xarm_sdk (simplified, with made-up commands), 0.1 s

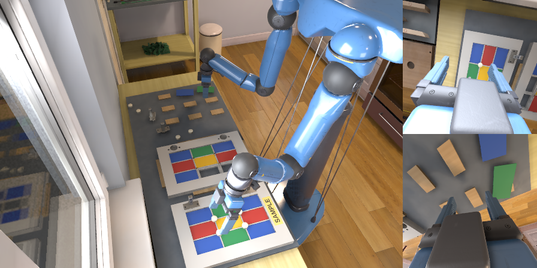R 342 -426 88, 4 -3 -100, -29 -96 1, 70. L 528 398 237, 37 14 -92, 3 -99 -14, 94. Base. Camera 701 870 1152, -17 -67 -72, -96 26 -1
right.set_servo_cartesian([342.1, -425.8, 88.1, 179.3, -2.9, -16.8])
right.set_gripper_position(637)
left.set_servo_cartesian([527.5, 397.6, 237.5, -171.3, -21.8, -1.7])
left.set_gripper_position(850)
base.move(0.0, 0.0, 0.0)

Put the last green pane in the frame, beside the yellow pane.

right.set_servo_cartesian([325.9, -485.6, 90.8, 178.8, -2.3, -18.8])
left.set_servo_cartesian([527.6, 397.5, 237.5, -171.2, -21.8, -1.7])
